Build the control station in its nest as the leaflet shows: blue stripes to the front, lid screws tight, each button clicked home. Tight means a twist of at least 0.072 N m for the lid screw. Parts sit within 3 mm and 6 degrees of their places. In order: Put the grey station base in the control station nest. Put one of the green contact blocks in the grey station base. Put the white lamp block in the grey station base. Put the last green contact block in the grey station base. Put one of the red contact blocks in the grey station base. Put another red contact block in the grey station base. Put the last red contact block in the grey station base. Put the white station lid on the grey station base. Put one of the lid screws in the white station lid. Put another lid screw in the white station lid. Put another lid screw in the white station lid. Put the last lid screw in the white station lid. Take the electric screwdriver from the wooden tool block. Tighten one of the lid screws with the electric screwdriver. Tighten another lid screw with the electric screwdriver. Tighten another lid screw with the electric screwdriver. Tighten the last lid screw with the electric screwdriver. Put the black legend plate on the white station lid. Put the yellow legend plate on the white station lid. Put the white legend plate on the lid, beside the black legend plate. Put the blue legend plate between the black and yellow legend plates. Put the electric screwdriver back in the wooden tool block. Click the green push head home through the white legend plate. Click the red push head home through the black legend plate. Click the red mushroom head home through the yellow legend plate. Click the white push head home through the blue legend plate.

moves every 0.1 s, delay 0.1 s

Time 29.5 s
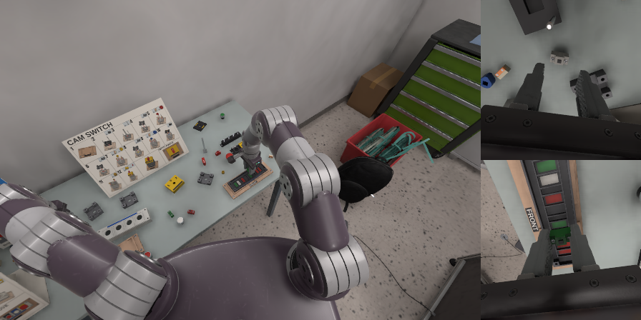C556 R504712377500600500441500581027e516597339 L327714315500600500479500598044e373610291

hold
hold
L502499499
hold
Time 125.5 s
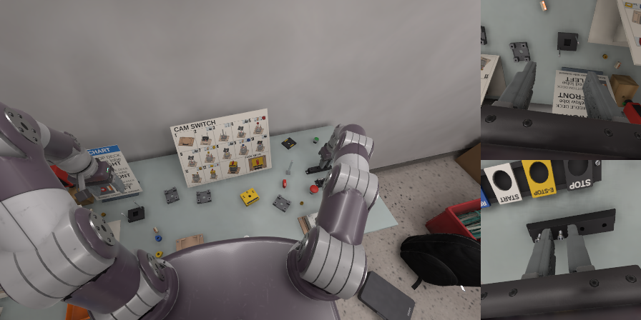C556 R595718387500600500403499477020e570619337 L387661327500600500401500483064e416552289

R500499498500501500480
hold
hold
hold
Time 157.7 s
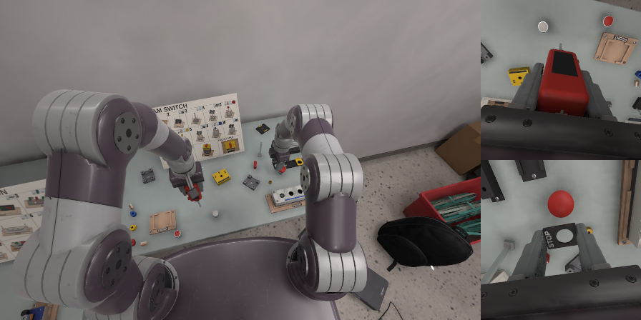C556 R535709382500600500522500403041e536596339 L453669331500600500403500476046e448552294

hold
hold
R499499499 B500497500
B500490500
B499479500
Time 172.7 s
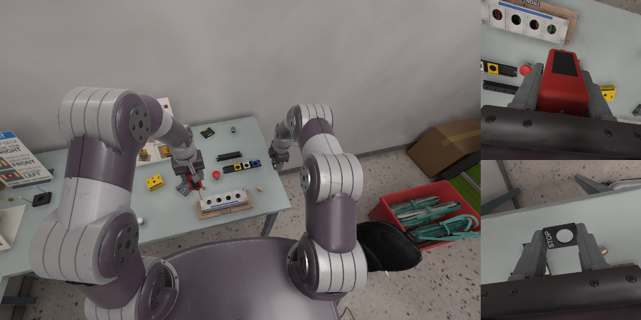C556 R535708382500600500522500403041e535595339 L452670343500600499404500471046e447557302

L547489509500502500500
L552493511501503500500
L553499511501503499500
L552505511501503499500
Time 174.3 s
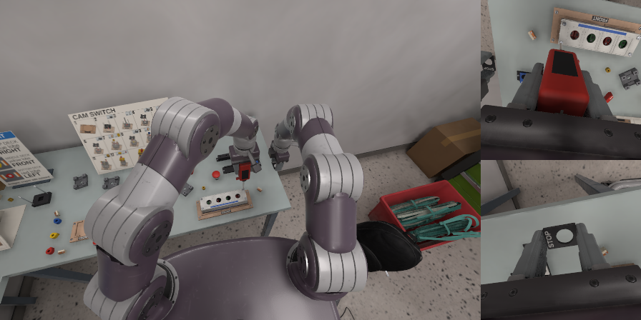C556 R535709382500600500522500403041e535595339 L496672353500600500402500479046e471567308

L498505499
L499506499
L499505499
L499506499
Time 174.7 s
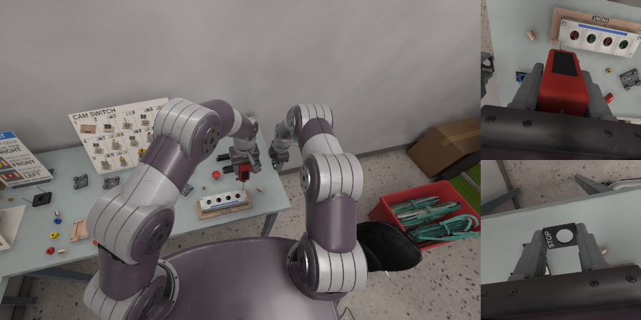C556 R535709382500600500522500403041e535595339 L496674353499600500402499478046e472569309

hold
L499506499500501500500
hold
hold
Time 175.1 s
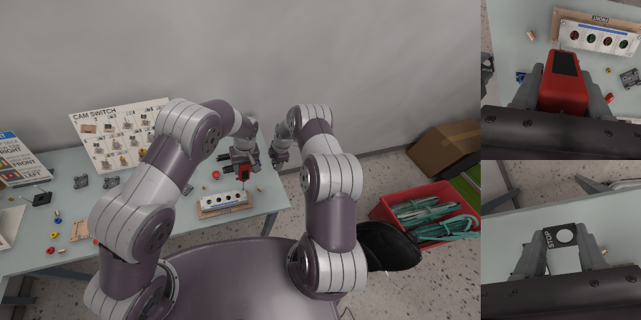C556 R535709382500600500522500403041e535596340 L496674354499600500402499479046e472569310

L499505498
hold
L499505498501501499500
hold
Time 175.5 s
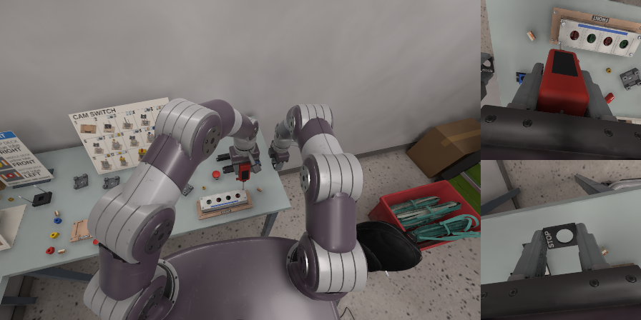C556 R535709382500600500522500403041e535596340 L496674354499600500402499480046e472569310

L499505499
hold
hold
L499505499
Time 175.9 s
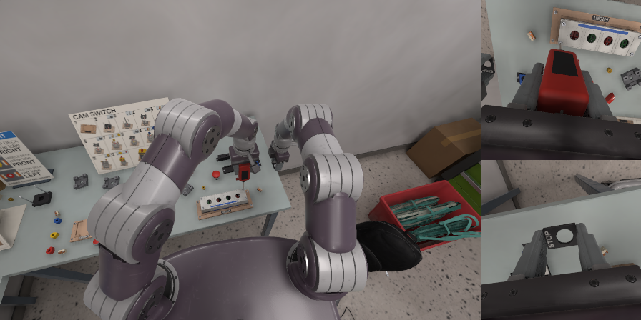C556 R535709382500600500522500403041e535596340 L496674354500600500402500480046e472569310

hold
L500505498501501500500
hold
L499505499
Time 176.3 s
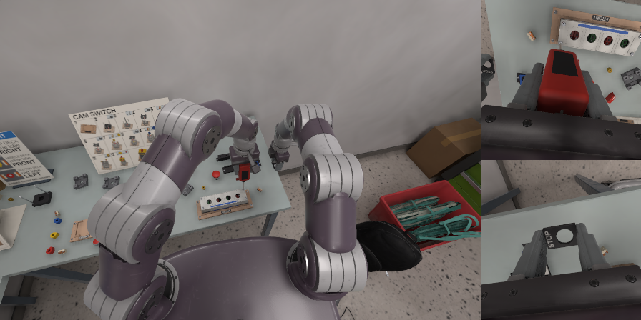C556 R535709382500600500522500403041e535596340 L496674354499600500402499481046e472569310

hold
L499505499
hold
L499506498
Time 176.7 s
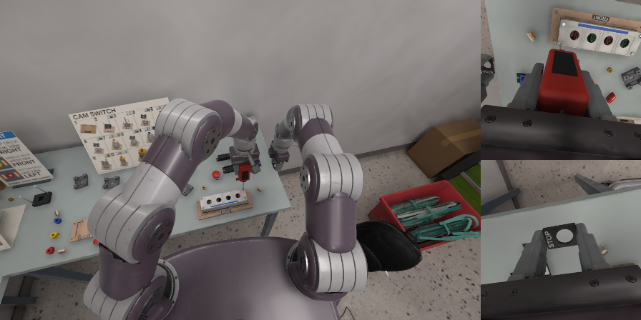C556 R535709382500600500522500403041e535596340 L496674354500600500402499481046e472569310

L499506499500501499500
L499505499
hold
L499505498501500500500
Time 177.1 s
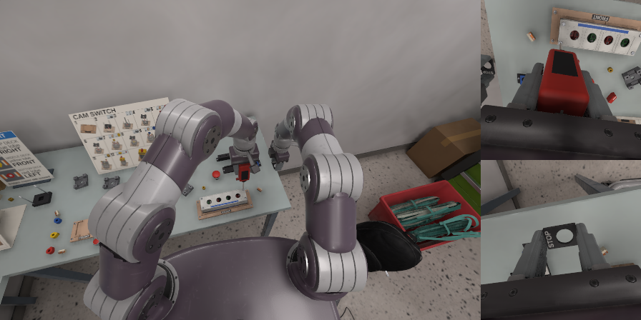C556 R535709382500600500522500403041e535596340 L496675354500600499402500482046e472569310

L499506498
hold
hold
L499505499500501500500
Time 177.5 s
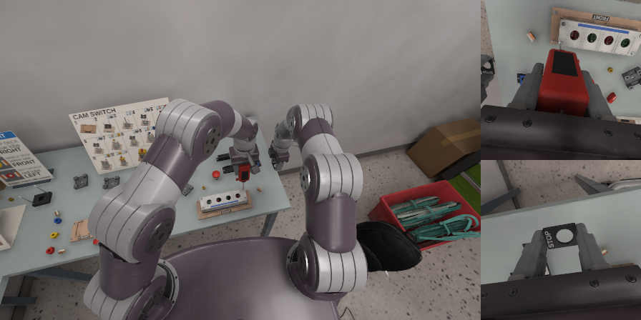C556 R535708382500600500522500403041e535595340 L496675354500600500402500482046e472569310

hold
L499505498
hold
L499506498
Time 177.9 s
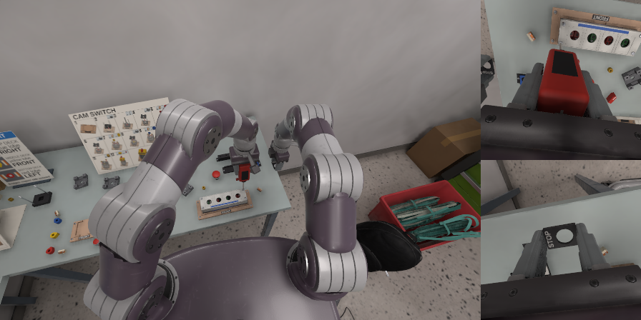C556 R535709382500600500522500403041e535596340 L496675354499600500402499481046e472570310

L499498499500500500500
hold
hold
hold
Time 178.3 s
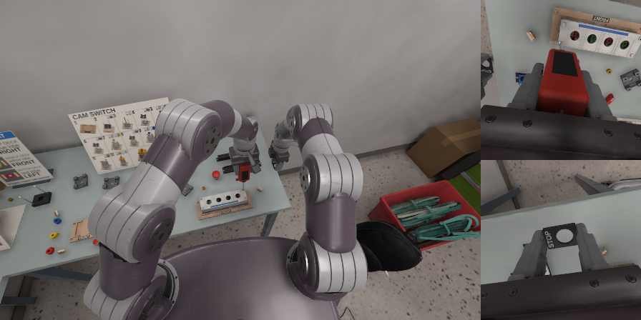C556 R535709382500600500522500403041e535595339 L496675353500600499402499479046e472569309

hold
L499498499501497500500
L499497499500493500500
L499493499500493500500
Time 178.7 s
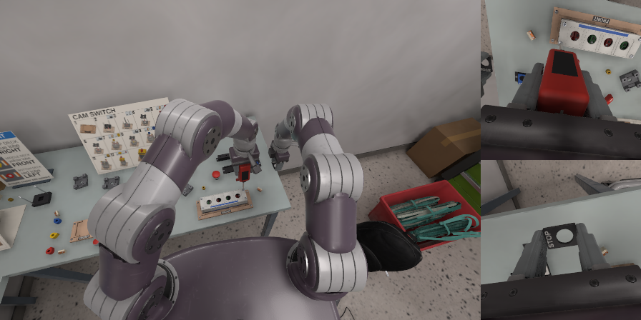C556 R535708382500600500522500403041e535595339 L496675354499600500403499476046e472569309

L499489499
L499487498
L500488496
L502493484500503500500
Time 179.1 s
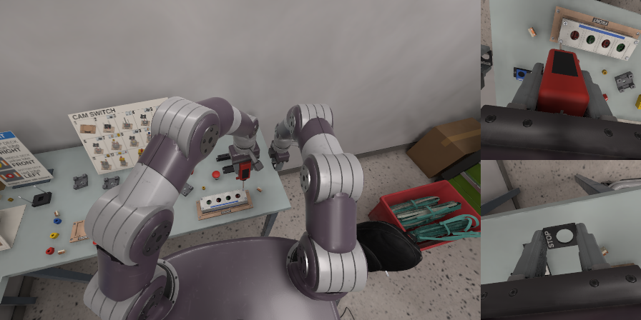C556 R535709382500600500522500403041e535595339 L496671353499600500404499471046e471567308

L504499473501505500500
L504503473500505500500
L503503480500504500500
L501502489
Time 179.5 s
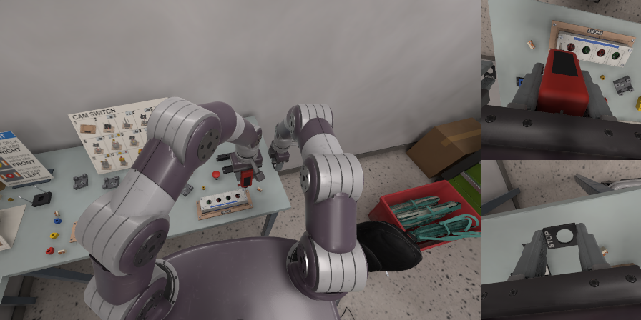C556 R535708382500600500522500403041e535595339 L498671345499600501403500478046e472564303

hold
hold
hold
hold
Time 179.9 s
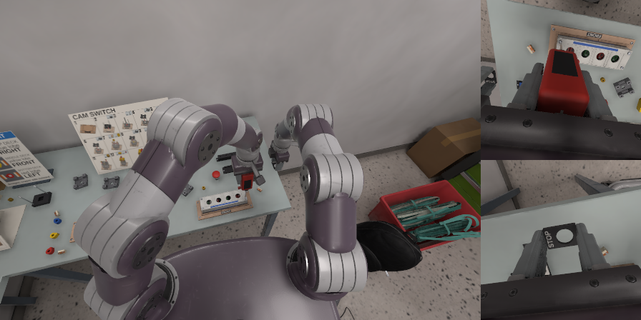C556 R535709382500600500522500403041e535595339 L498672343499600501402499479046e473563302

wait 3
L499498499
hold
hold
L499500498
L500502498
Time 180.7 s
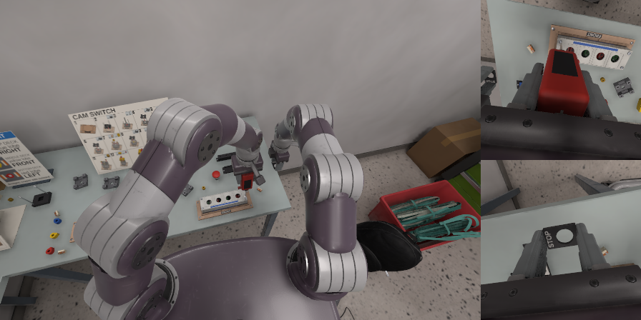C556 R535709382500600500522500403041e535595339 L498672343499600501402499479046e472563302

L500504499
L500505499
L499506499
L499507498500501499500
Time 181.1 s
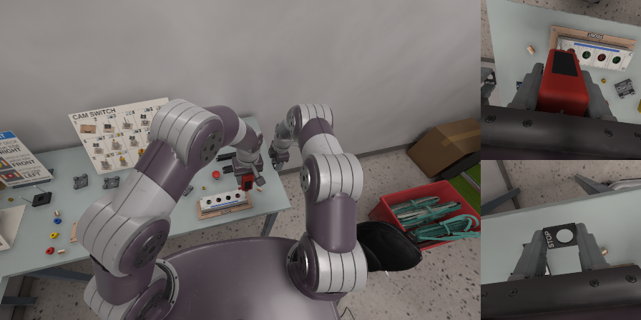C556 R535709382500600500522500403041e535595339 L499674343499600500402499478046e473565303

hold
L499506499
hold
L499505498
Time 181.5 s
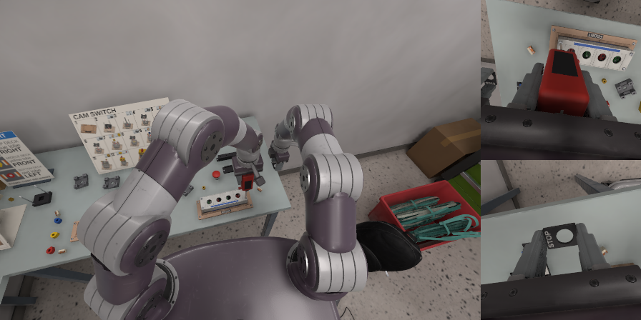C556 R535709382500600500522500403041e535596340 L499674344500600500402500479046e473565304

hold
L499505498
L499505498500501500500
hold
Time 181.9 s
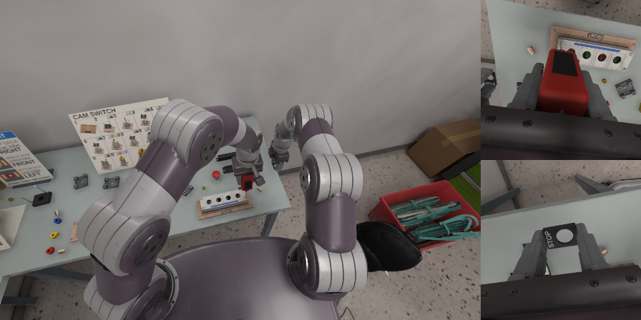C556 R535709382500600500522500403041e535596340 L499674343500600500402500479046e473565304

hold
L499505498
hold
L499505498
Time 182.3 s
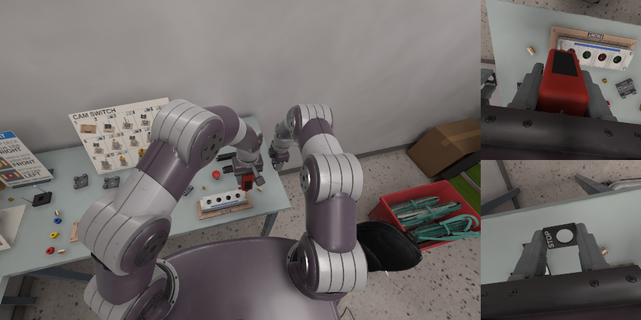C556 R535709382500600500522500403041e535596340 L499674343500600500402500480046e473565304

hold
L499505498500501499500
hold
L499505498
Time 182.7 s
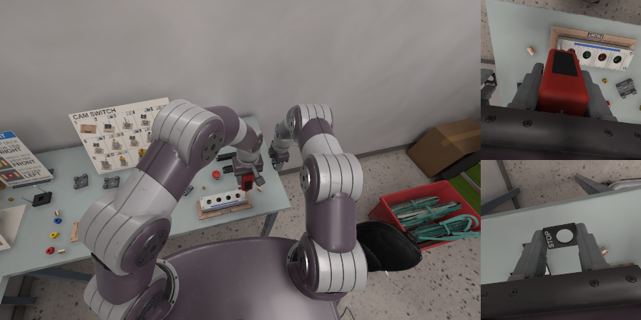C556 R535709382500600500522500403041e535596340 L499674344500600500402500480046e473565304

hold
L499505498500501500500
hold
L499505498
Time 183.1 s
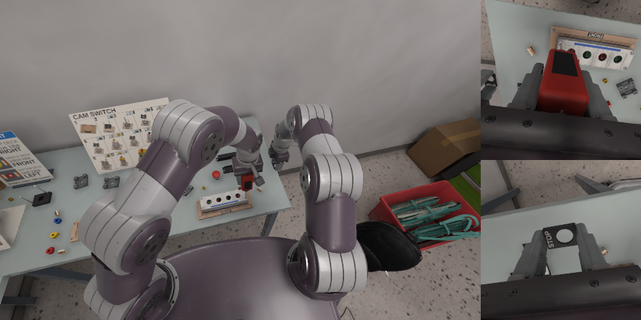C556 R535709382500600500522500403041e535596340 L499674344500600500402500481046e473565304

hold
L499505498
hold
L499506498
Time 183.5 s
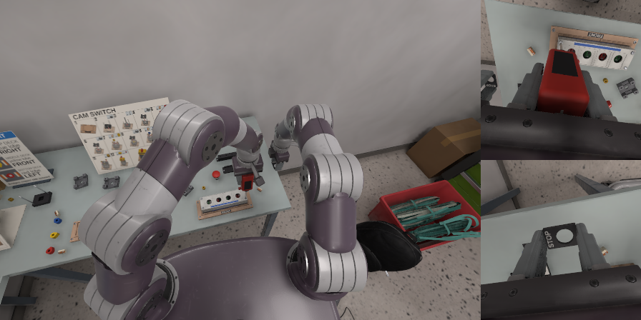C556 R535709382500600500522500403041e535596340 L499674344499600500402499481046e474566304

L499505498500501499500
hold
L499504498
L499505498
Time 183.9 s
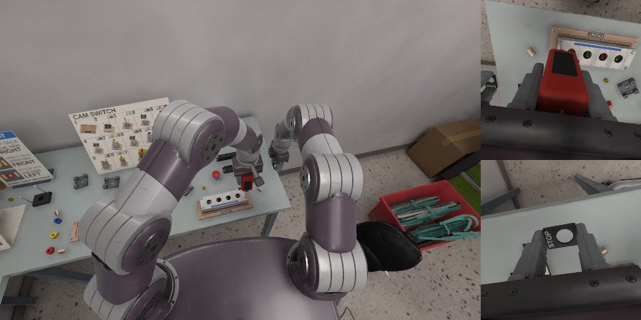C556 R535709382500600500522500403041e535596340 L499675343500600500402500482046e473566304

hold
hold
L499505498500502500500
hold
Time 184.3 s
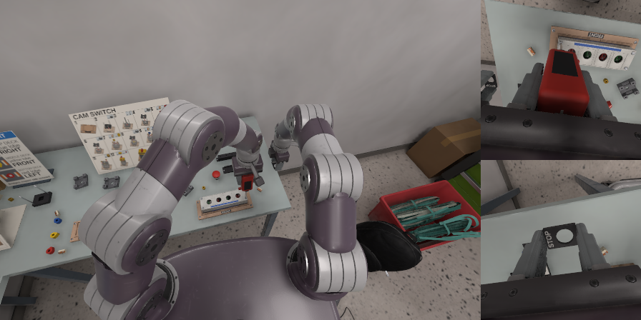C556 R535709382500600500522500403041e535596340 L499675344500600500402500481046e473566304

hold
L499498499500500500500
hold
hold
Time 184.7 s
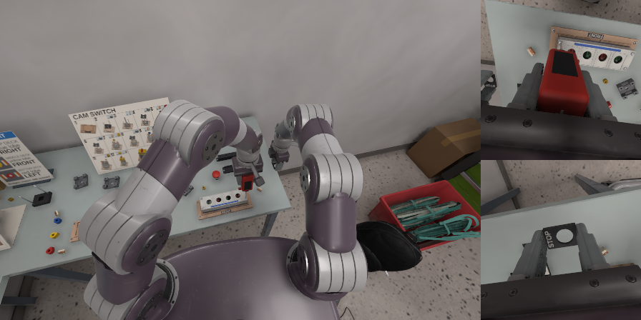C556 R535709382500600500522500403041e535596340 L499675343500600500402499480046e473566304

hold
hold
L499498499501497500500
L499497499501492500500
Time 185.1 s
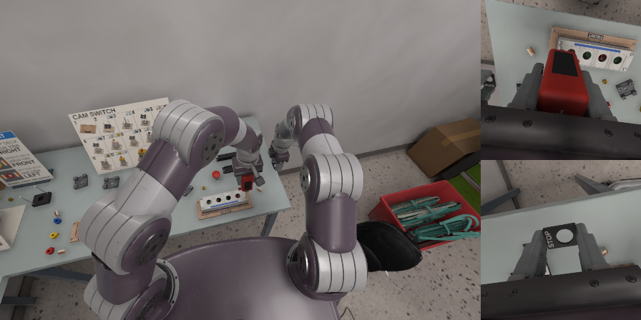C556 R535708382500600500522500403041e535595339 L499675343499600500402499480046e473566304

L499493499500493500500
R497499498 L499489499
R489496492 L499488499
R478493485 L496487498
